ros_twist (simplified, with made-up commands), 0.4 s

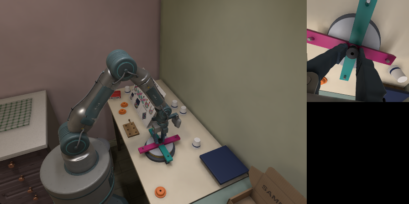R 484 142 86, 0 0 -100, 96 27 0, 29. Base. Camera 296 -671 1022, 13 78 -61, 99 -16 0

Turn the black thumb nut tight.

twist: {linear: {x: -0.007, y: -0.027, z: -0.001}, angular: {x: 0.01, y: -0.01, z: -1.96}}
gripper: {position: 0.001}
cmd_vel: {linear: {x: 0.000, y: 0.000}, angular: {z: 0.000}}
